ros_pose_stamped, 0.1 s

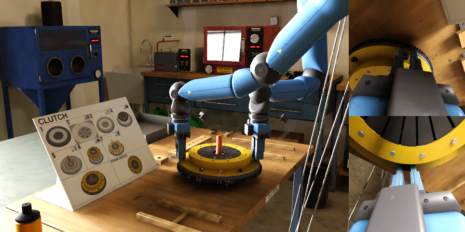R 265 -69 902, 0 0 -100, 22 -97 0, 18. L 536 -75 904, 0 0 -100, 22 -98 0, 18. Base. Camera 516 1194 1343, 3 -97 -23, -100 -3 -1
right_pose: {position: {x: 0.2648, y: -0.0688, z: 0.9023}, orientation: {x: -0.994, y: -0.112, z: 0.000, w: 0.002}}
right_gripper: {position: 0.0176}
left_pose: {position: {x: 0.5363, y: -0.0745, z: 0.9043}, orientation: {x: 0.994, y: 0.110, z: 0.002, w: 0.002}}
left_gripper: {position: 0.0176}
base: {forward: 0.0000, left: 0.0000, turn_left: 0.000}

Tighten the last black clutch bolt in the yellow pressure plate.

right_pose: {position: {x: 0.2671, y: -0.0726, z: 0.9020}, orientation: {x: -0.933, y: -0.361, z: 0.001, w: 0.002}}
left_pose: {position: {x: 0.5341, y: -0.0714, z: 0.9037}, orientation: {x: 0.933, y: 0.360, z: 0.002, w: 0.001}}
base: {forward: -0.0001, left: -0.0001, turn_left: 0.000}
